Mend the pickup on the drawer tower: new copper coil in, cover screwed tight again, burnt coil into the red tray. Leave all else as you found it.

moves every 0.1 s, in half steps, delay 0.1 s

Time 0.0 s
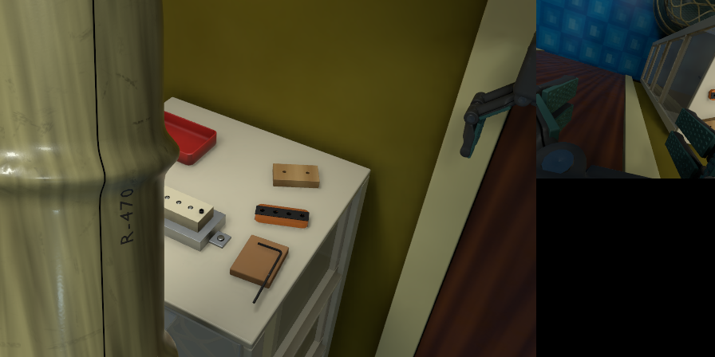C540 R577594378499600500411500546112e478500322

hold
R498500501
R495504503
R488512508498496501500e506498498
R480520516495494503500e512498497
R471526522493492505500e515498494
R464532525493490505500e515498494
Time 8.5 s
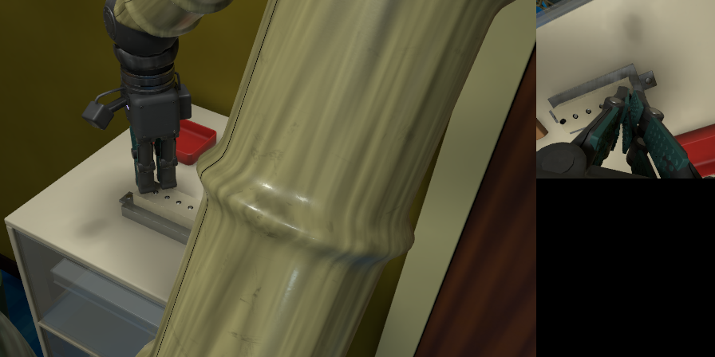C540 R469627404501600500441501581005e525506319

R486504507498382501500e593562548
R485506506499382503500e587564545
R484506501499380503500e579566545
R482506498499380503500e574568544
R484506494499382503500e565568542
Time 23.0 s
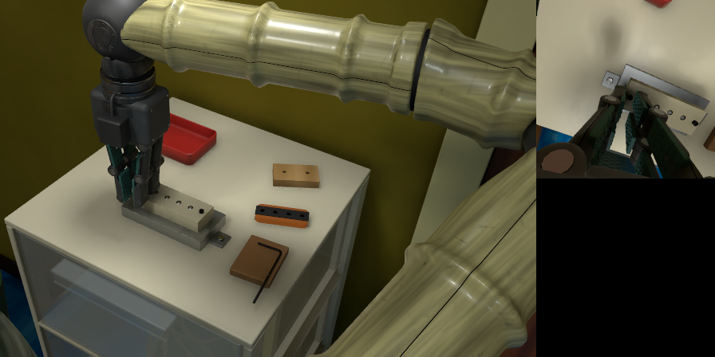C540 R464627399500600500584500446013e572561347

R491500511500612500500e472442483
R493500515500612500500e470442482
R497500514500612500500e469442480
R500500514502616499500e465440478
R503500515502616499500e464440476
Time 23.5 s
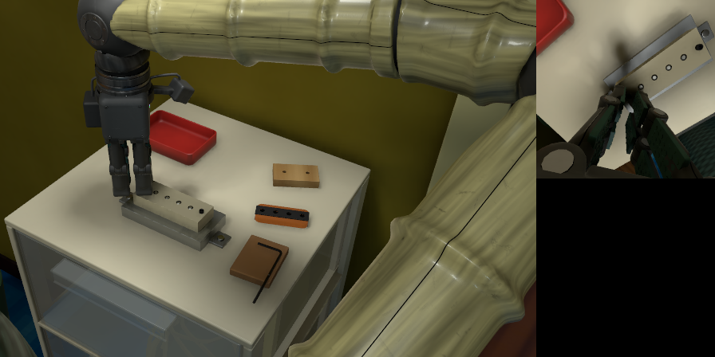C540 R462627402500600500494500400013e563545342

R505500514500616500500e462440473
R509500513500618500500e460440469
R511500512500618500500e459440468
R513500508502618499500e455438466
R513500505502618499500e450438462
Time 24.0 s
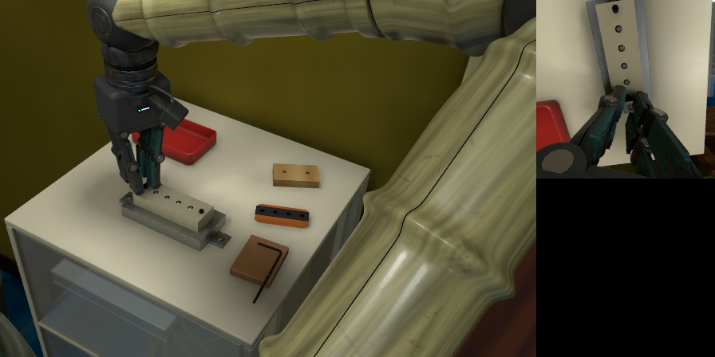C540 R464627405500600500409500459013e552529334

R514500503500618500500e445438458
R516498499500616500500e439438457
R515498494502616499500e433438456
R512498492502616499500e426438456
R510498490500616500500e416440456
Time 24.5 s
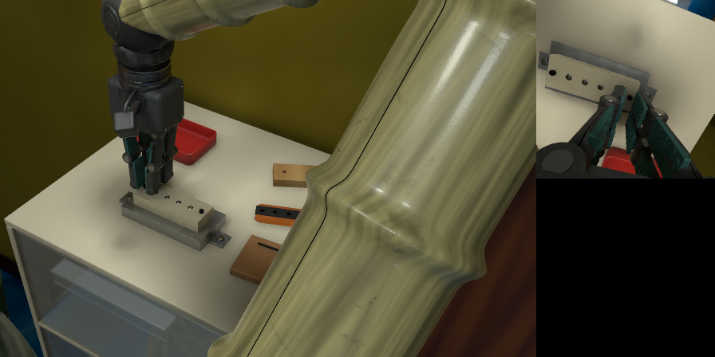C540 R468627405500600500422500562013e535512323

R508498490500616500500e406444455
R507500488502618499500e399448455
R503500486502618499500e391452458
R499500484500616500500e384458461
R497498485500616500487e380466463
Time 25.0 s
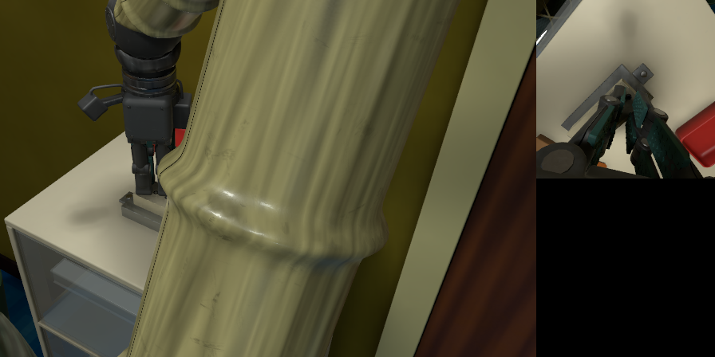C540 R469627401500600500519500598013e508499312

R498498489500586500500
R498500497500540500500
hold
R500502500
hold
